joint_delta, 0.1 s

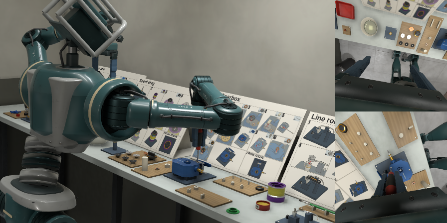R joints 85 38 -77 103 -92 100 -13, 452 -145 935, 1 0 -100, -98 22 -1, 20. L joints 144 62 -107 113 -54 108 -126, 330 276 1131, 0 0 -100, 0 -100 0, 110. Torso joints 330. Base. Camera -811 -1435 1416, 64 74 -20, 76 -64 5

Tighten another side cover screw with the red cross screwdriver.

R492498503496498502787480 L500499500499500500500500
